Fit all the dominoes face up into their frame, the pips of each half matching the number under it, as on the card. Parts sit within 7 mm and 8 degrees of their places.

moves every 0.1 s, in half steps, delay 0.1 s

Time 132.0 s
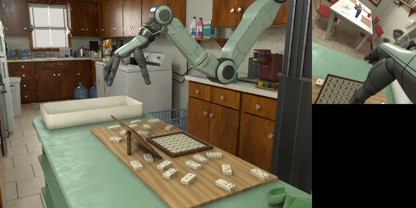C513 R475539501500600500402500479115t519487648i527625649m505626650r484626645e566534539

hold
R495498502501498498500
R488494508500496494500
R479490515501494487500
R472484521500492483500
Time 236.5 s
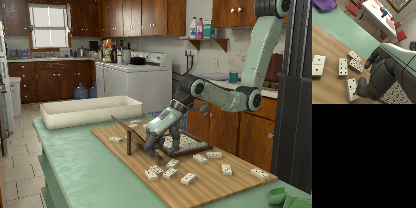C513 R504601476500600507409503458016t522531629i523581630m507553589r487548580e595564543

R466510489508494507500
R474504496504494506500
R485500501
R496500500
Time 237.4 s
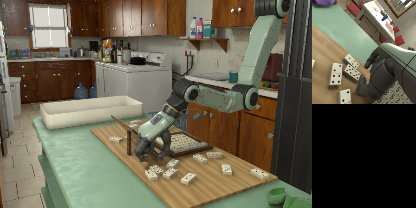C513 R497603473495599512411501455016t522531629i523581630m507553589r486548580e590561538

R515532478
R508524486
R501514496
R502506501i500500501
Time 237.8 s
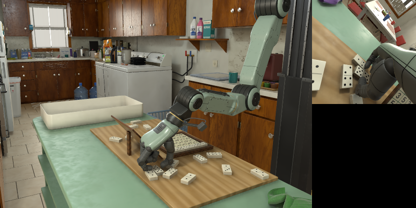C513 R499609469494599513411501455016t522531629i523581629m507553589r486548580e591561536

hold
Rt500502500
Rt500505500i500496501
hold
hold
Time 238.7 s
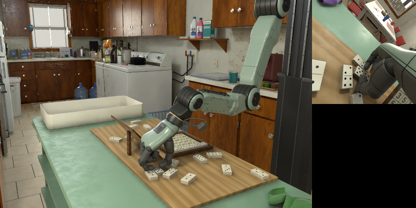C513 R499609469494599513411500455007t522537629i524575630m507553589r486548580e591561537

Rt500503500i500496501
Ri500501501
Rt500503500
Rt500504500
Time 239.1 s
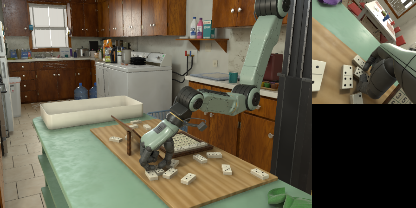C513 R499609469494599513411500455003t522540629i524571630m507553589r487548580e591561537

Rt500504500
Rt500504500
Rt500504500
hold
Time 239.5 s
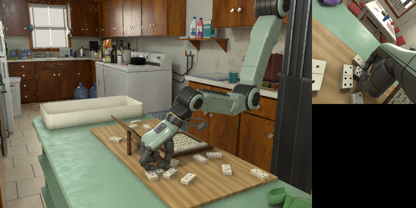C513 R500609469494599513411500455000t522544629i524572630m507553590r486548580e591561537

Rt500503500
Rt500503500
Rt500503500
Rt500499499i500499500
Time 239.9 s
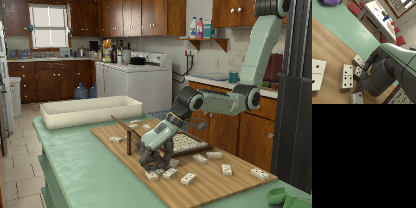C513 R500609469494599513411500455000t523548629i524572630m507553590r486548580e591561537

Rt500501498i500497499m500500498r500500498
Rt500502498i500496499m501500496r500500496
hold
Rm500500496r500500496
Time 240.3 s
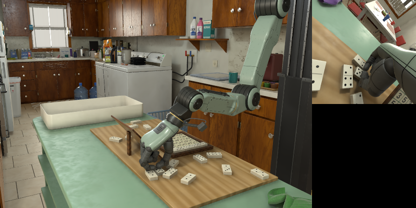C513 R499609469494599513411501455000t522549627i524570629m508553587r487548578e591561537

Rt500501500m500500496r500500497
Rt500501500m500500496r500500497
Ri500499501m500500496r500501497
Rt500501500m500500496r500501497
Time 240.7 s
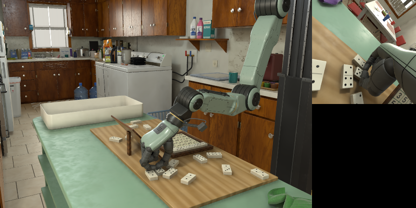C513 R499609469494599513411501455000t523551627i525568628m508553582r487548574e591561537

Ri500499500m500500496r500501497
Rt500502500i500499500m500500497r500501497
R501502503i500498500m500501497r500501497
R501490503t500502499r500501498
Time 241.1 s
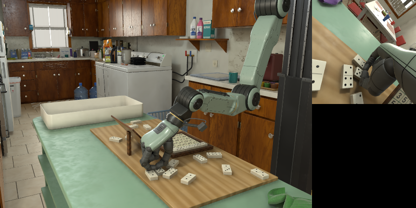C513 R499609469494599513411501455000t522551627i525568629m508553578r486550570e591561537

R500474504500498500500t500499500i500500501m500501500r500501500
R505460510500490500500t500500501m500500503r500500502
R511458521500480500500t500501500m500499504r500499503
R514466529500472500500i500499499m500499504r500499503
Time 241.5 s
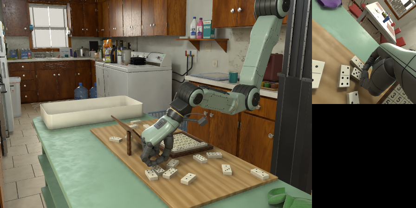C513 R500604470494599513413501451000t522551628i525568630m508554577r486551569e592562537

R517478534501468498500t500503498i500497498m500500501r500500501
R516488536501466498500m500501498r500501498
R517492539500464500500t500501500i500499500m500501497
R519496540500464500500m500500499r500500499
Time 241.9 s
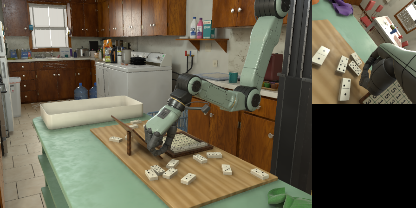C513 R503598477491599511427501432000t522552627i525567629m508553579r486550571e594564544

R520496538501464498500m500499502r500499502
R518498537501464498500m500499503r500499503
R517500539501464498500m500499503
R519500540501464498500m500500502r500500502
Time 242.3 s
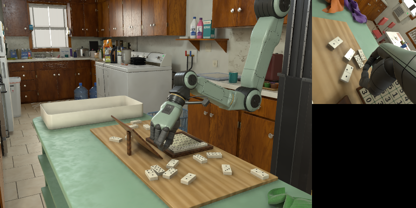C513 R508597486488599508449501414000t522551628i525568630m508553580r486550571e597566550

R519498540500464500500
R519500540501464498500m500500501
R520502538501464498500
R518502537501464498500
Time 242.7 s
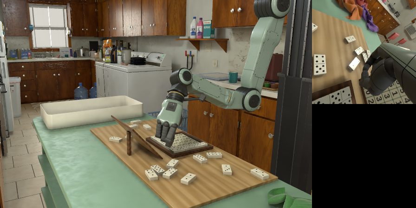C513 R512597495486599504475501403000t522551628i525568630m508553582r486550573e598566554

R517502539501464498500i500499500
R519502540501464498500
R519504540501464498500
R519506540503464499500
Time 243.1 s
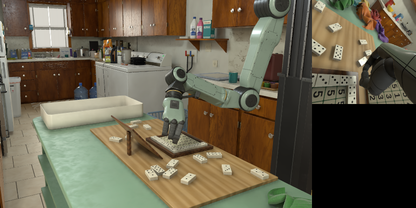C513 R516597503485599500503500400000t522551628i525568630m508552582r486550573e597566556

R517506539503464499500
R517506534501466498500
R516508532501470498500
R513510528503474499500
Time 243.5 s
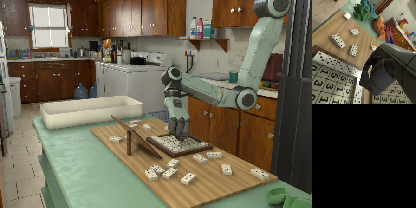C513 R520598511486599496530500405000t522551628i525568630m508552582r486550573e595566558

R510510523503478499500
R508512518501484498500
R506512513501488498500
R504508506
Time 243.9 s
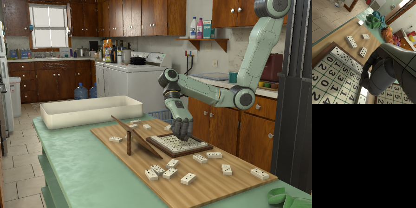C513 R523601516487599494546501411000t522551628i525568630m508552582r486550573e593566559

hold
hold
hold
R494490493501504503500t500499500i500500499m500500501r500500501
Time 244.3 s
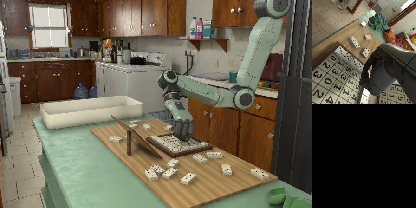C513 R524602517487599494548501412000t522551628i525568630m508552582r486550573e593566559

R487480484502508505500t500491502i499505500m500500503r500499503
R480468473504512506500t500484501i498511500r500499506
R475460465505518508500t500482500i498512501m500500503r500499506
R465452457507522509500m500500503
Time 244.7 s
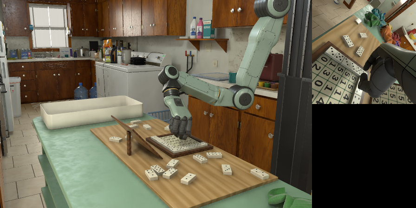C513 R520596513483599498541505409004t522540629i524575630m508552585r487549577e592565558

R462448449508526512500m500500505
R459444445510528513500i500501500
R459446445510528513500
R460450448508526512500
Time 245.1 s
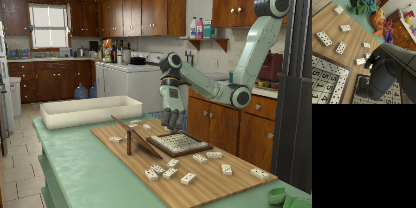C513 R511585502476597509521515403016t522532629i523581631m508552590r487548580e587563552

R464458454507524509500
R470468461508520507500
R476474467506516507500
R482478476504512506500
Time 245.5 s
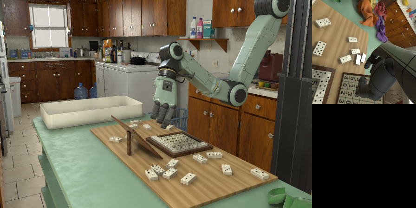C513 R503576493472594520503522402016t522531629i523581631m508552590r487549580e580559544

R487486484503510503500
R495492492
hold
hold
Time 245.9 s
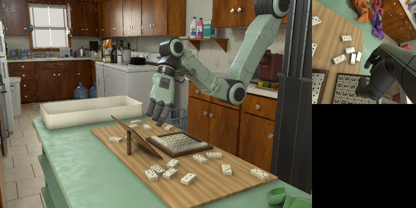C513 R501573490472593524497524403016t522531629i523581631m508552590r487549580e577557540

hold
R497498490504502501500
R496496477511504500500
R497494463515506499500
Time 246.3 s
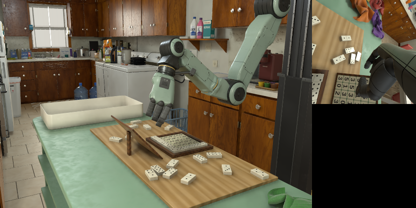C513 R501573488472592526496526404016t522531629i523581631m508552590r487548580e577556539

R497494454518510498500
R495492442520512497500
R494492433525512497500
R493494429527512498500
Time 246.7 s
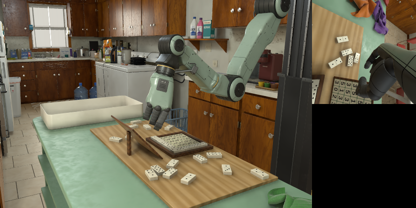C513 R500571478476588542489540409016t522531629i523581631m508552590r487548580e573550529

R493494429525512497500
R495496436523510496500
R494500444520510497500
R494502450518508498500
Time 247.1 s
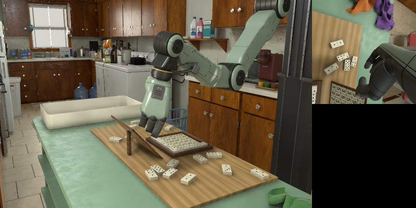C513 R499570464484578561483559421016t522531629i523581631m508552590r487548580e567536512

R496502455516506498500
R497502463511506498500
R496502471509504499500
R498502482504502500500
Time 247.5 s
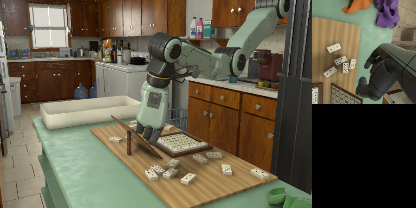C513 R498570455489570571480568430016t522531629i523581631m508552590r487548580e563522500

hold
R500498500
hold
hold
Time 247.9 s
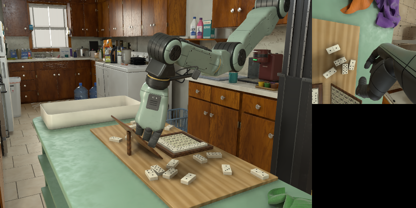C513 R498570453490569572480569431016t522531629i523581631m508552590r487549580e562518497

R499506504496504500500
R499510508494508500500
R499514513489512500500
R498516516485516501500
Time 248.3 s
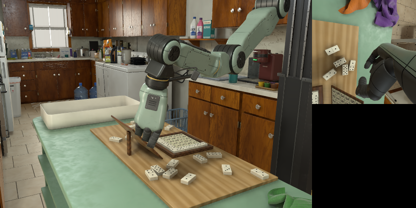C513 R498572454493572569477566429016t522531629i523581631m508552590r487548580e562520499

R496522520482518502500
R498526523480522503500
R499530525480524503500
R498530527479526505500
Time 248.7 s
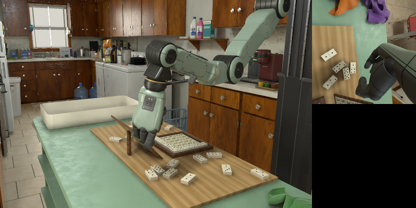C513 R498578458501581559464555425016t522531629i523581631m508552590r487549580e563529506

R498532527478526507500
R498532527477526508500
R499532525479524509500
R499534525481524510500
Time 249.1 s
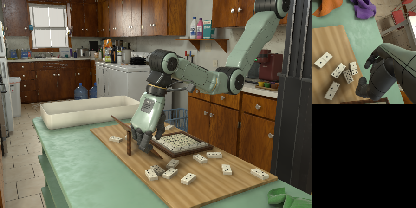C513 R498585463507590543446540425016t522531629i523581631m508552590r487549580e568541517

R501534524480526512500
R501534526482526514500
R501534526482526514500
R501534524483524515500
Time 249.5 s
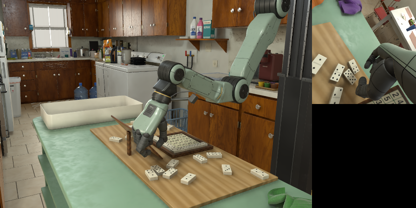C513 R497593468505596528429523433016t522531629i523581631m508552590r487549580e576551527

R501532524486522514500
R503528520487520512500
R502524516489518513500
R501520515493516512500
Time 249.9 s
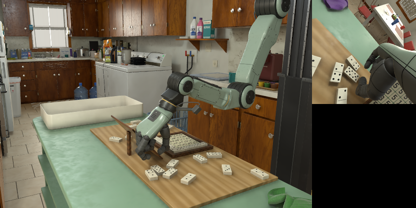C513 R498599473499599516417508444016t522531629i523581631m508552590r487549580e585559535

R500516511495512509500
R500512506496508505500
hold
hold
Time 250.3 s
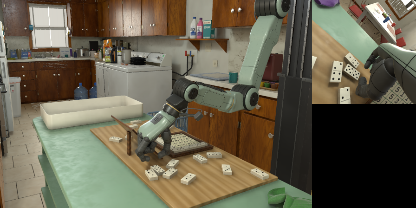C513 R497603475495599512413501451016t522531629i523581631m508552590r487549580e590562539

R500500500
hold
R503502497499500502500
R510516485
R516526474
R512522481502498501500
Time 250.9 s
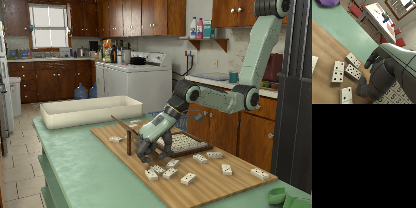C513 R498604473494599512413500451016t522531629i523581631m508552590r487549580e591562539

R505512493
R501512496
R504514495
R504510495
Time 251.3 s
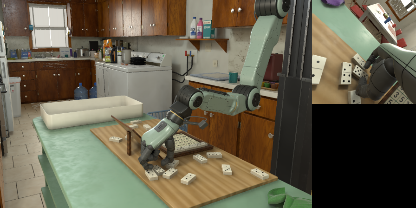C513 R500608470493599513413501451016t522531629i523581631m508552590r487549580e592562538

hold
hold
Rt500502500i500500501
Rt500505500i500496501
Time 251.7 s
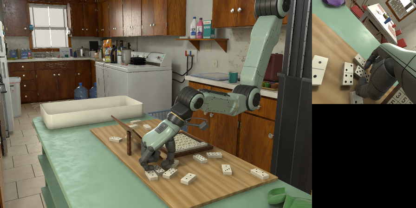C513 R500609470493599512413500451015t522531629i523580629m508552590r487549580e592562538

hold
Rt500504500i500496501
Ri500496501
R501506503
